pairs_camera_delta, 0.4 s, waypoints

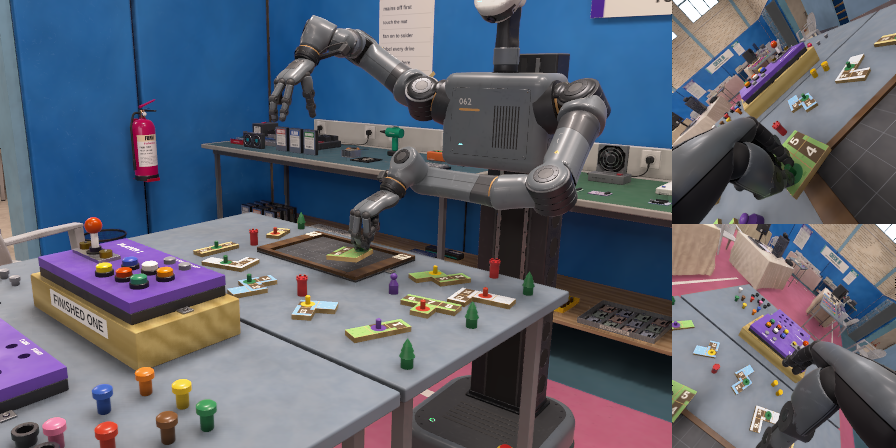R -98 -268 1536, 0 97 25, -64 19 -74, 96, tips 17 -13 122, 29 106 123, 6 107 125, -13 40 67. L 66 47 1516, -8 98 20, 81 -5 59, 0, tips 16 -40 123, 25 -60 126, 6 -49 122, -14 -42 56. Base. Camera 511, 0 -97 -25

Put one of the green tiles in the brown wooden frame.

R: position x=+0 y=+0 z=+0 thumb thumb_x=+0 thumb_y=+0 thumb_z=+0 index index_x=+0 index_y=+0 index_z=+0 ring ring_x=+0 ring_y=+0 ring_z=+1 | L: position x=-3 y=-5 z=+49 rotation rx=-0.3 ry=+15.7 rz=+5.2 thumb thumb_x=+4 thumb_y=-11 thumb_z=-3 index index_x=-1 index_y=+13 index_z=-4 middle middle_x=+0 middle_y=+1 middle_z=+0 ring ring_x=+0 ring_y=+0 ring_z=+0 | base forward=+0 left=+0 turn_left=+0.0
